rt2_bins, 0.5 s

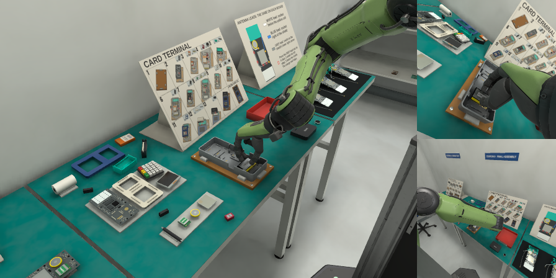R 247 -412 867, 0 -2 -100, 24 -97 2, 14, tips 16 32 124, 24 61 125, 6 62 125, -10 41 66. Base. Camera 783 102 1443, -50 -65 -57, -79 61 0

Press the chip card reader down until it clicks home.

0 128 129 124 129 128 128 255 128 134 128 128 120 128 128 121 128 128 128 128 128 128 128
